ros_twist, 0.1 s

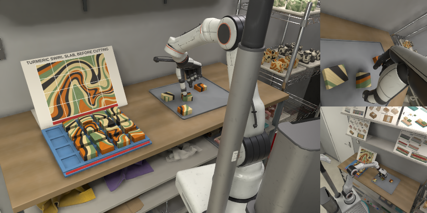R 651 -58 66, -15 -17 -97, 77 -64 0, 52, tips 21 16 176, 21 117 178, 9 62 105, -14 57 94, -30 55 85. Base. Camera -507 507 724, 80 -29 -52, -32 -95 4

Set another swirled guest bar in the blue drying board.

twist: {linear: {x: -0.005, y: -0.002, z: -0.010}, angular: {x: 0.38, y: -0.34, z: -0.46}}
gripper: {position: 0.052}
thumb: {thumb_x: 0.000, thumb_y: 0.000, thumb_z: 0.000}
index: {index_x: 0.000, index_y: 0.000, index_z: 0.000}
middle: {middle_x: 0.000, middle_y: 0.000, middle_z: 0.000}
ring: {ring_x: 0.000, ring_y: 0.000, ring_z: 0.000}
little: {little_x: 0.000, little_y: 0.000, little_z: 0.000}
cmd_vel: {linear: {x: 0.000, y: 0.000}, angular: {z: 0.00}}
